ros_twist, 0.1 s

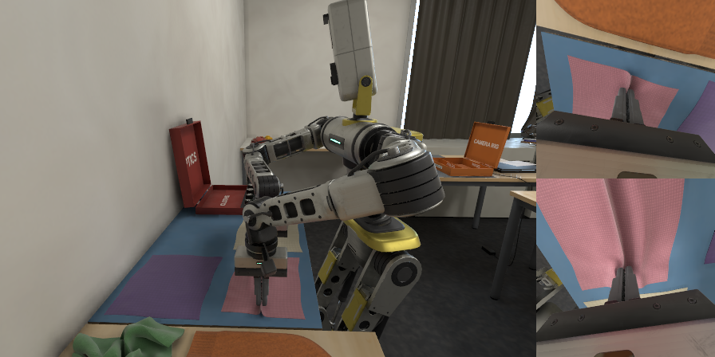R 341 109 17, 0 0 -100, 98 -20 0, 2. L 382 283 18, 0 0 -100, 98 -21 0, 2. Base. Camera 461 841 466, -16 -95 -28, -99 17 0

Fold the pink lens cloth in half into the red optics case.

right_twist: {linear: {x: 0.000, y: -0.001, z: 0.072}, angular: {x: 0.00, y: 0.00, z: 0.00}}
right_gripper: {position: 0.000}
left_twist: {linear: {x: -0.002, y: 0.004, z: 0.075}, angular: {x: 0.00, y: 0.00, z: 0.00}}
left_gripper: {position: 0.004}
cmd_vel: {linear: {x: 0.000, y: 0.000}, angular: {z: 0.00}}
